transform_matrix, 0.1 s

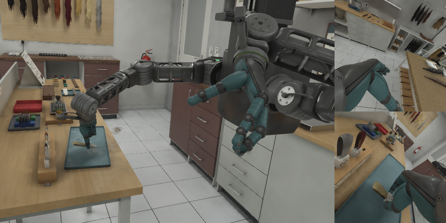R 593 -250 47, -12 2 -99, -12 -99 -1, 12, tips 15 28 124, 16 66 125, 6 44 67, -10 41 59. L 453 456 380, 81 1 -59, 25 -91 33, 96, tips 15 12 123, 21 -106 124, 4 -106 125, -13 -107 122. Base. Camera 692 826 512, -36 -89 -28, -93 36 8
right matrix: 0.986 -0.116 -0.119 0.593 -0.114 -0.993 0.025 -0.250 -0.121 -0.011 -0.993 0.047; gripper: 0.012; thumb: 0.015 0.028 0.124; index: 0.016 0.066 0.125; middle: 0.006 0.044 0.067; ring: -0.010 0.041 0.059
left matrix: 0.530 0.251 0.810 0.453 0.414 -0.910 0.010 0.456 0.740 0.330 -0.587 0.380; gripper: 0.096; thumb: 0.015 0.012 0.123; index: 0.021 -0.106 0.124; middle: 0.004 -0.106 0.125; ring: -0.013 -0.107 0.122
base: 0.000 0.000 0.000

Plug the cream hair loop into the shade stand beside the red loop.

right matrix: 0.993 -0.104 0.054 0.609 -0.105 -0.994 0.022 -0.265 0.051 -0.028 -0.998 0.067; gripper: 0.000; thumb: 0.017 0.042 0.120; index: 0.018 0.051 0.121; middle: 0.006 0.044 0.065; ring: -0.010 0.042 0.057
left matrix: 0.530 0.251 0.810 0.453 0.414 -0.910 0.011 0.456 0.740 0.329 -0.586 0.380
